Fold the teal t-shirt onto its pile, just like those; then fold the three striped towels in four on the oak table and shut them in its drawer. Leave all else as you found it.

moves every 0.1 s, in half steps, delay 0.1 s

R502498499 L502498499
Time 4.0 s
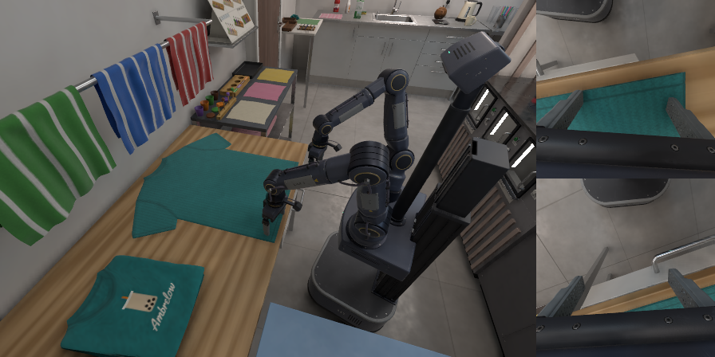C543 R558696477500600500447500415110e624599495 L508704401500600500447500415110e564600371

E509497
E532488
R503500501 E566476
E601464
E628454
E642449
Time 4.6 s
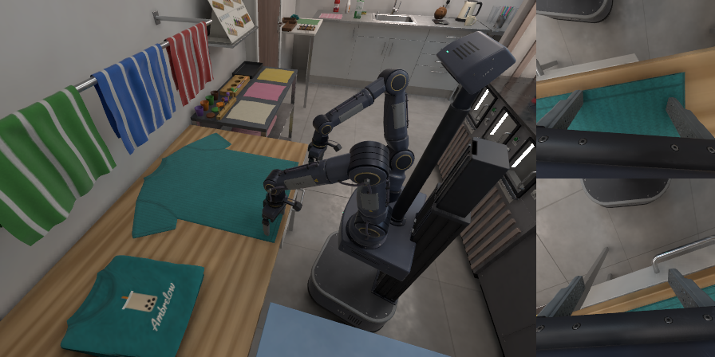C543 R558696477500600500447500415110e624599495 L508704401500600500447500415110e564600371

E641449
E625455
E596465
E560478
hold
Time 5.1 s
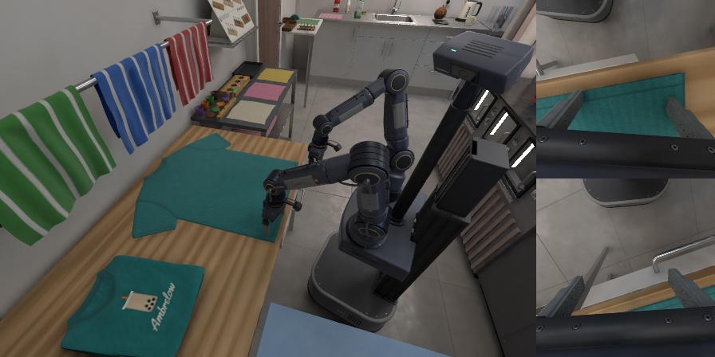C543 R558696477500600500447500415110e624599495 L508704401500600500447500415110e564600371

hold
hold
hold
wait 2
E498500
E483498
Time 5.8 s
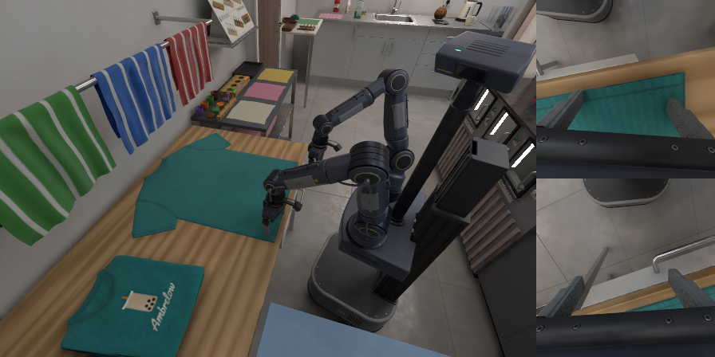C543 R558696477500600500447500415110e624599495 L508704401500600500447500415110e564600371

E454495
E419491
E387488
E368486
E363485
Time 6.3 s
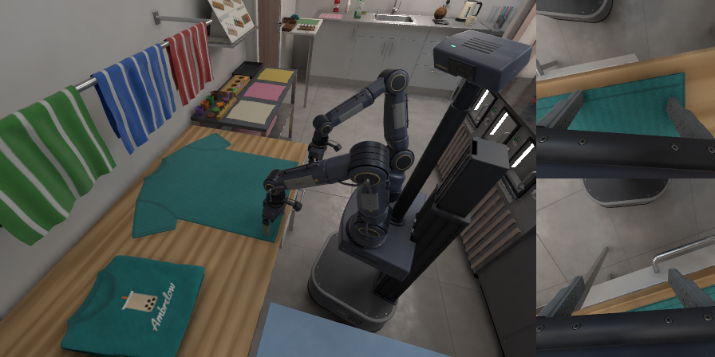C543 R558696477500600500447500415110e624599495 L508704401500600500447500415110e564600371

E375486
E402489
E438493
hold
hold
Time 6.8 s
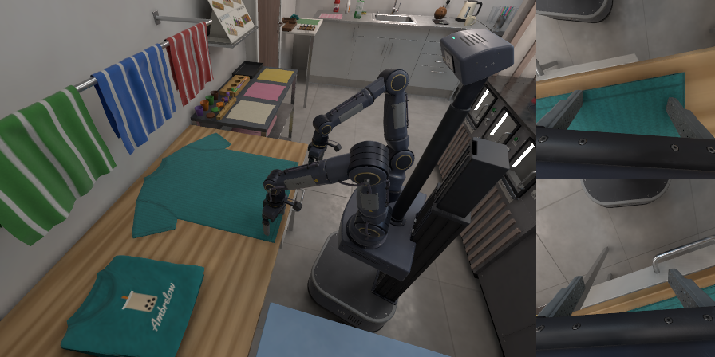C543 R558696477500600500447500415110e624599495 L508704401500600500447500415110e564600371

hold
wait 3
R502498499
R502492499 L502492501
R502482499e500484500 L502482501e498484501
R502470499e498470501 L502470501e498470501
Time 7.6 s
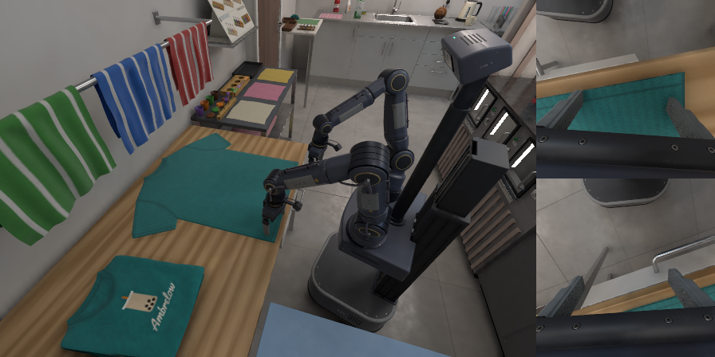C543 R558695477500600500447500415110e624599495 L508704401500600500447500415110e564600371

R502460499e498458501 L502458499e498458501
R502452501e502458499 L502452499e502458499
R502446501e504456501 L502446499e504456499
R502446499e504454501 L502446499e504454499
R502454499e500456500 L502452499e500456500
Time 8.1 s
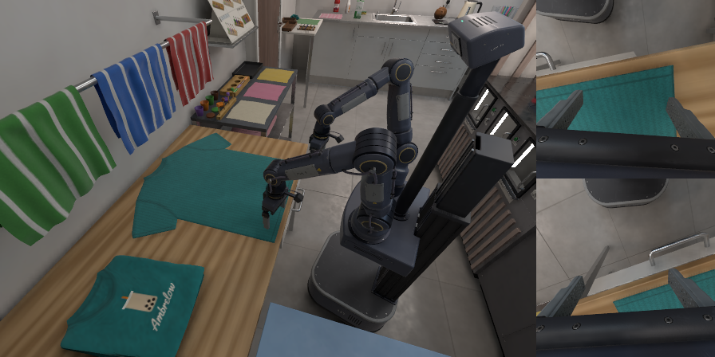C543 R558684477500600500447500415110e625589495 L508692401500600500447500415110e565590371

R502458499e498456501 L502458499e498456501
R502458501e498456501 L502458499e496456501
R502456501e500456500 L502456501e498456501
R502454499e500456500 L502452501e500456500
R502454499e500456500 L502452499e500456500
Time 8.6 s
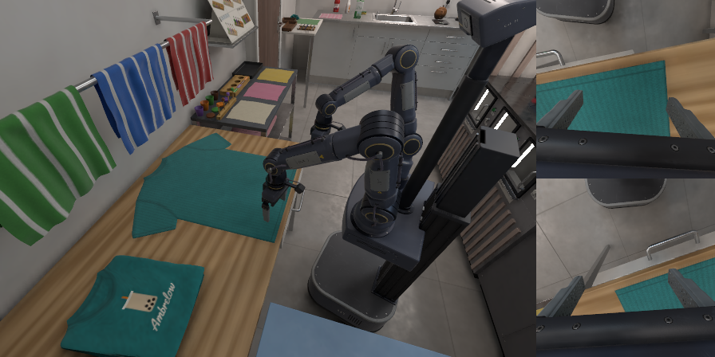C543 R558673477500600500447500415110e625578495 L508681401500600500447500415110e565579371

R502458499e498456501 L502456499e499456502
R502454499e500456500 L502454499e498456501
R502454499e500456500 L502454501e498456501
R504456501e500458500 L502456499e498458501
R504458501e500456500 L502456499e499456502
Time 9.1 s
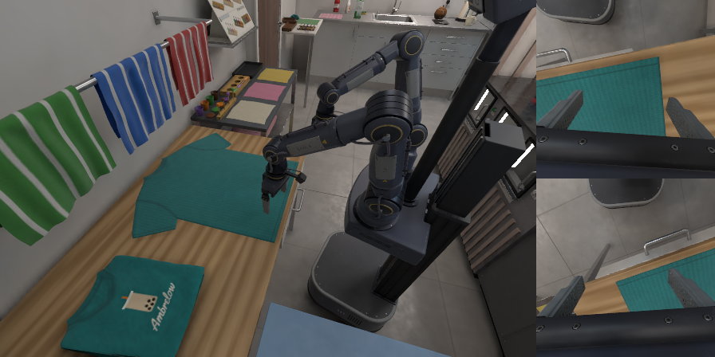C543 R558661477500600500447500415110e625567495 L508669401500600500447500415110e565568371

R502456501e498456501 L502456499e498456501
R502454499e498456501 L502454501e498454501
R502458499e498456501 L502458501e498456501
R502466499e494458500 L502464501e495458504
R502478499e494470500 L504478499e493470504
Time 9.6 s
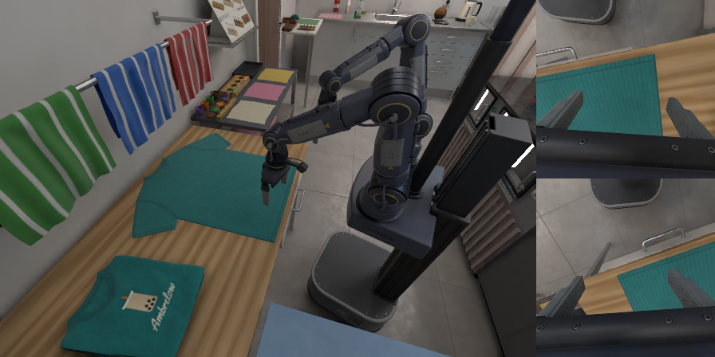C543 R558650477500600500447500415110e625555495 L507659401500600500447500415110e565556371

hold
hold
hold
hold
hold
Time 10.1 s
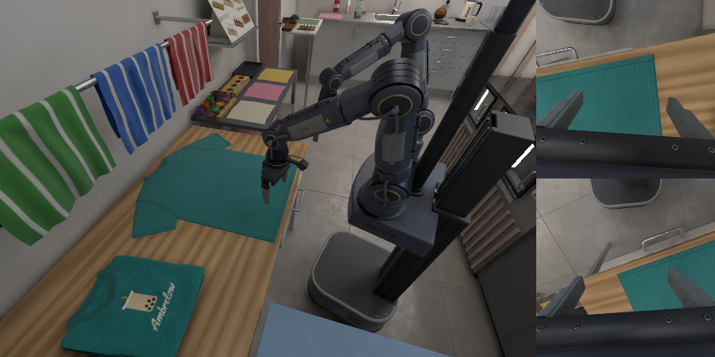C543 R558649477500600500447500415110e624552495 L508657401500600500447500415110e564552371

B501501500
B505506502
B512515505
B521526508
B528535510
B535544512
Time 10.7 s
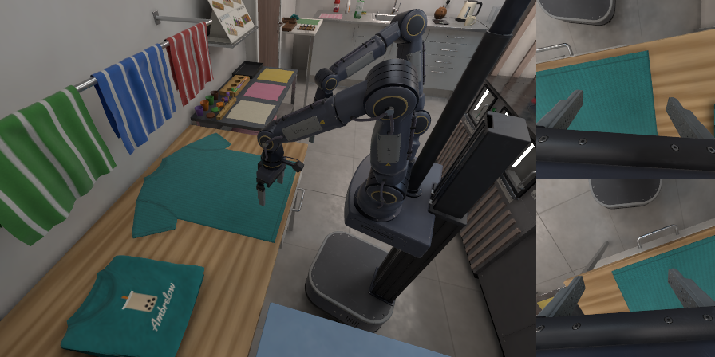C543 R551649474500600500448500415110e617552493 L502657397500600500448500415110e558552368

B538550514
B541553516
B541553516
B541552516
B537547514
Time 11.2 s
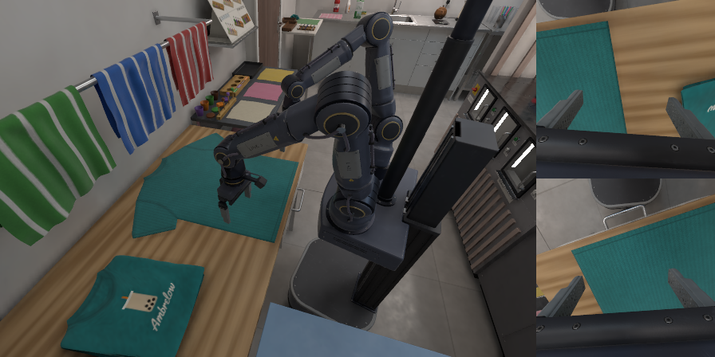C543 R519649459500600500452500412110e583552481 L473657379500600500452500412110e531552353

B533541512
R507498503 B526533509
B518522507
B510513504
hold
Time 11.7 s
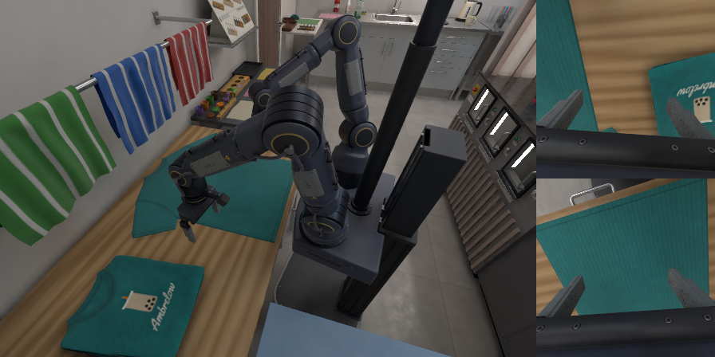C543 R495649446501600500455500411110e559552470 L453657365501600500455500411110e511552341

hold
hold
hold
hold
hold
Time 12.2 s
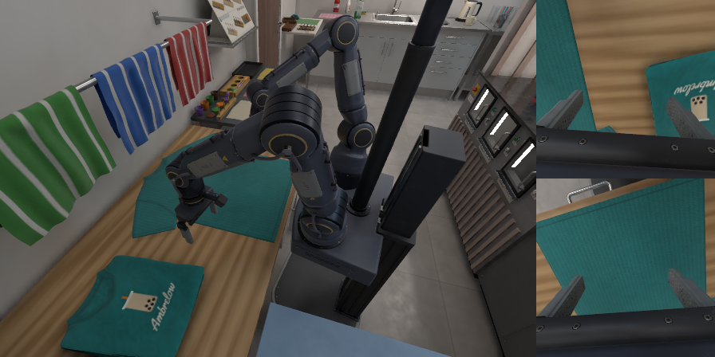C543 R493649445500600500456500410110e557552470 L451657364500600500456500410110e510552340

hold
E499503
E493521
E484549
E475576
E472585
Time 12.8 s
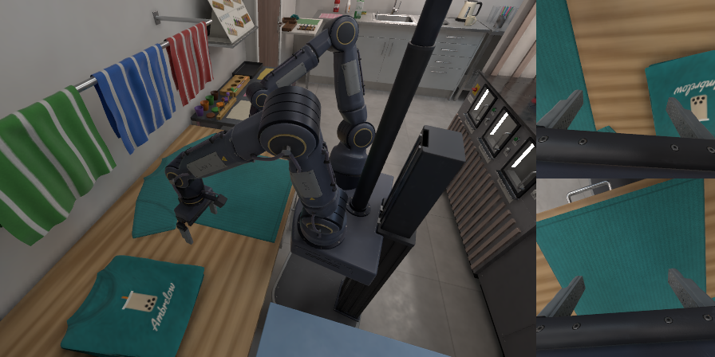C543 R493649445500600500456500410110e557552470 L451657364500600500456500410110e510552340

E477571
hold
hold
hold
hold
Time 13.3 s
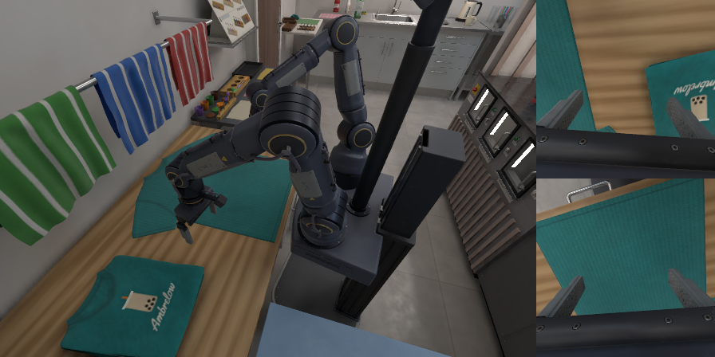C543 R493649445500600500456500410110e557552470 L451657364500600500456500410110e510552340

hold
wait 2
R501504491499500498460 L490502508501498504460
R502512480499498496460 L477504514503496508460
R501518472499498496460 L464506518503494509460
R503520470497498497460 L458506520504494511500
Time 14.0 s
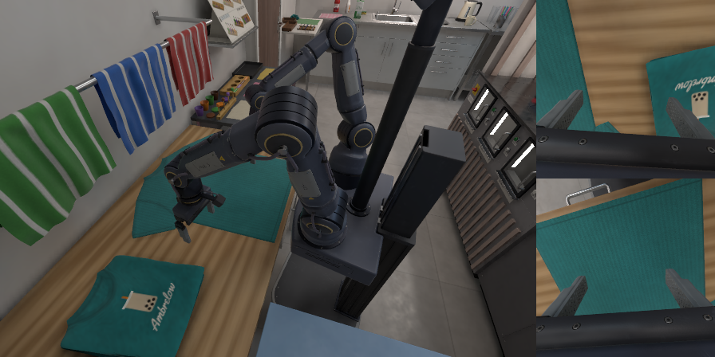C543 R493650442502600500456501410096e555552469 L447658365497600501457500410110e509553341

R505522465496496495460 L455510523504494513500
R504526461496496493470 L450512527505492515460
R502530457497496492500 L447514530507492515467
R504532454497496492500 L442516530508492516500
R505532452496496493500 L441520530506490519500
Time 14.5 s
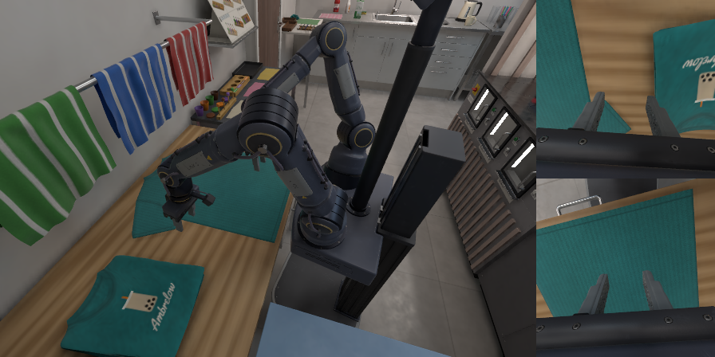C543 R494657433508600497459501409044e548555465 L434661372486599505463499407050e501555345

R505534452496496493500 L439522531506490519500
R507538451496496493500 L436524534507490521500
R507540451495496491500 L435526532507490521500
R509542451495494491500 L437528534507488521500
R509542451495494491500 L437528534507488521500
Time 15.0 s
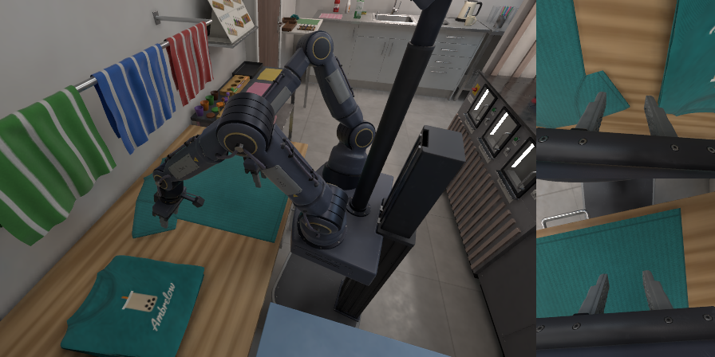C543 R495667420516599494462501407044e537559459 L417668379469595508472499404050e491560351

R509544451495496491500 L437530534507488521500
R509544453495496491500 L439532531507490521500
R509542453496496493500 L441532530506492517500
R512542454496494493500 L442534530505492515500
R511544456496496493500 L446538528503494514500
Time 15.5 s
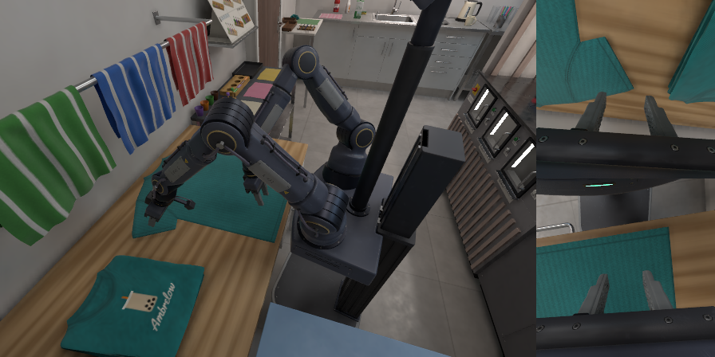C543 R497678407524597492467500406044e526567452 L400677387453588509481500402050e481568362

R512544460498496494500 L452540527502496512500
R513542462498496494500 L453542524501496510500
R513540462 L456542521501494510500
R510538467497498497500 L461540522501494510500
R511536469497498497500 L465536520501496510500
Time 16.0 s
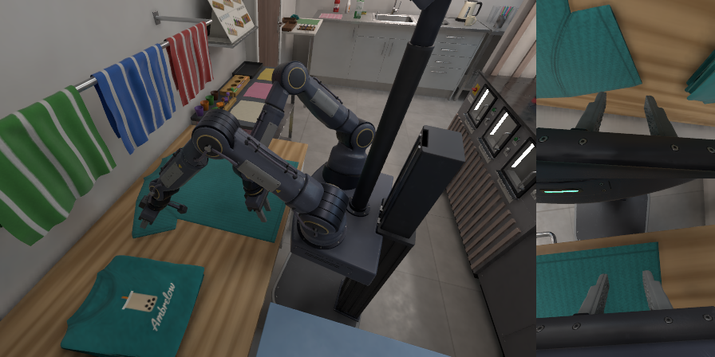C543 R500690397529595491470500405044e519576444 L387688392445583507486500401050e472580374

R510534473498496494500 L468534519501496508500
R511530475 L471532514503496508500
R510526480499498498500 L477528514502498506500
R508520485497500499500 L482522508500498506500
R506512492 L490512508
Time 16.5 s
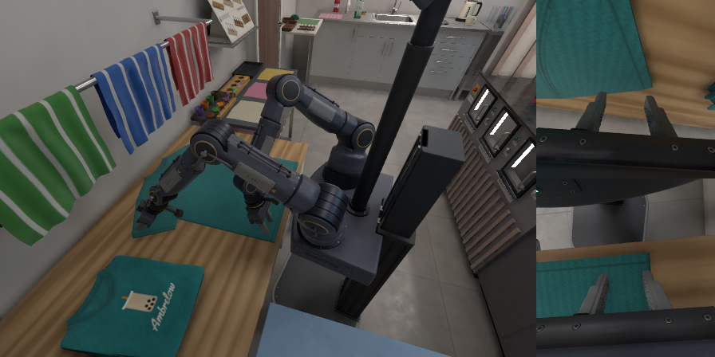C543 R502698391532594491472500404044e514583438 L379696396440580507489500401050e467591382

hold
hold
hold
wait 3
R503498501 L504496501
hold
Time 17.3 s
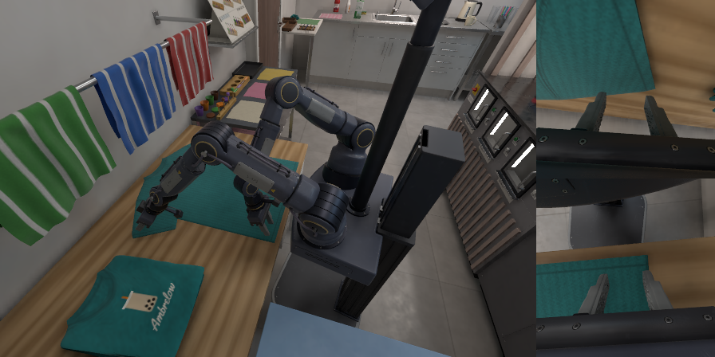C543 R502699390533594490472500404044e513584438 L378698397439579506489500401050e467593384

hold
L502496499
hold
L502500499
R504504499 L503504501
R506508498 L504508501
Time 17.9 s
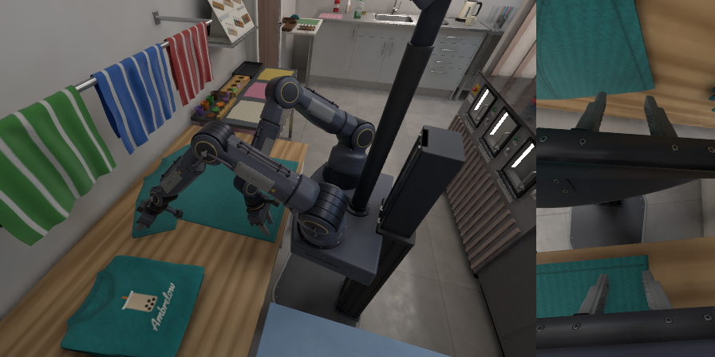C543 R502699391533594490472500404044e513584438 L378698396439579506489500401050e467593384

R506512498 L504512499
R506516500 L504516499
R506518498 L502516499
R506516498 L502516499
R506514498 L502516499
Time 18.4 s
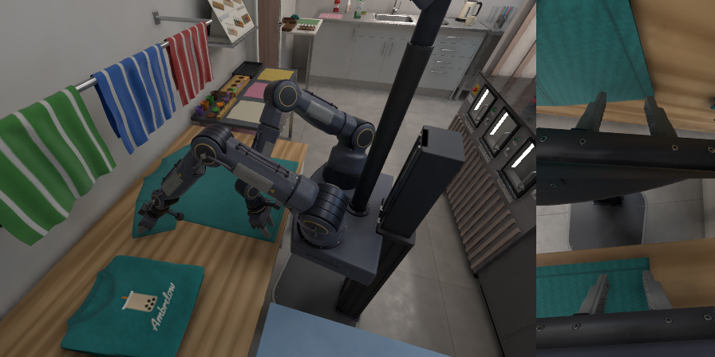C543 R503702390533594490472500404044e512586437 L378701396439579506489500401050e466596385

R506514498 L504514499
R506512498 L503510501
R504506499 L503506501
hold
hold
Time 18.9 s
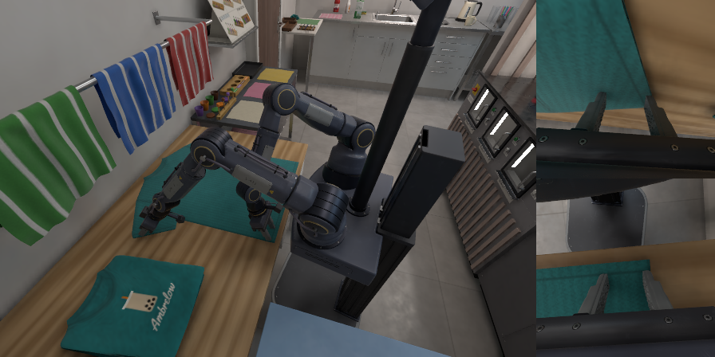C543 R504706389533594490472500404044e511588435 L378705396439579506489500401050e465598386

hold
R503502501 L503500503
L504502505
R503504501 L504504505
R503506501 L504504505
L504504505
hold
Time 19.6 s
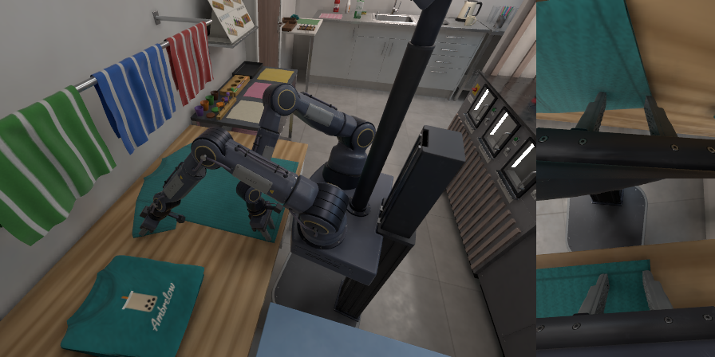C543 R504706389533594490472500404044e511589435 L378705396438578506490500401050e465599386

hold
hold
R504504507500498500490 L504504507499500498490
R506504513500498500490 L505504515499500498490
R508504518500500500490 L507504521500500500490
R508504518 L506502519500500500490
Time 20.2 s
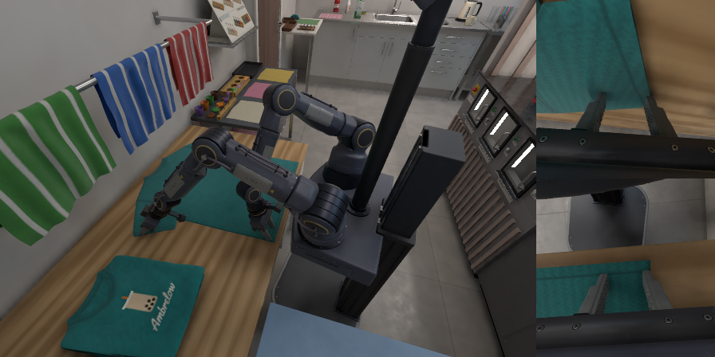C543 R504706390533594491473500404044e511589436 L378705398438579506489500401044e465599388

R508502518 L506502519502500499490
R508502516500500500490 L504502520501500497490
R508502512500500500490 L504502513499500498490
R504502505500500500490 L504502505500500500490
R503502501500500500490 L504502501500500500490
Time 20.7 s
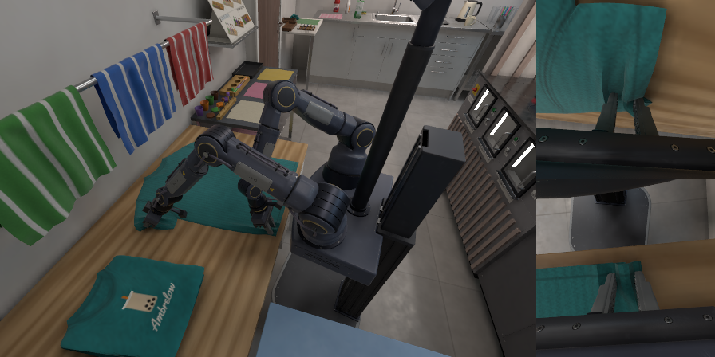C543 R505706394533594490472500404024e511587438 L379705402439579507489500401020e466600391

R503502501500500500493 L504502499500500500493
R503502501500500500493 L504502499499500498495
hold
hold
R503492503499500503500 L506480506
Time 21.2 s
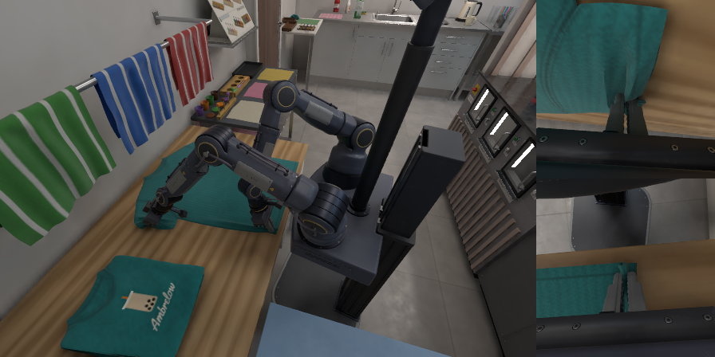C543 R505706394533594490472500404005e511587438 L379705402439579507489500401004e466600390

R504482505497500503500 L508460512500502500500
R506476506494500502495 L508444518
R505474509494500502500 L510442522500504500500
R506474511492500503500 L511440526500504500500
R506474511493500504500 L513440532500506500500
